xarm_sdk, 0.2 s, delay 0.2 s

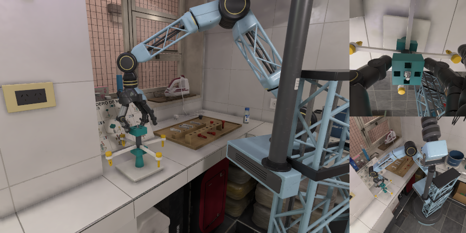R 376 591 213, 0 -5 -100, 45 -89 5, 55, tips 0 -40 175, 30 95 176, 0 38 178, -30 95 176. Base. Camera -502 727 503, 90 -34 -27, -35 -94 1
arm.set_servo_cartesian([376.3, 591.2, 213.2, 177.4, 1.2, 27.0])
arm.set_gripper_position(305)
arm.move_thumb(0.0, -39.7, 175.5)
arm.move_index(30.3, 94.6, 175.7)
arm.move_middle(0.0, 38.3, 178.3)
arm.move_ring(-30.3, 95.0, 176.2)
base.move(0.0, 0.0, 0.0)

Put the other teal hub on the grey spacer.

arm.set_servo_cartesian([376.4, 590.6, 223.8, 177.3, 1.2, 27.2])
arm.set_gripper_position(345)
arm.move_thumb(0.0, -45.3, 175.5)
arm.move_index(30.3, 101.1, 172.7)
arm.move_middle(0.0, 43.1, 177.9)
arm.move_ring(-30.3, 101.5, 172.7)
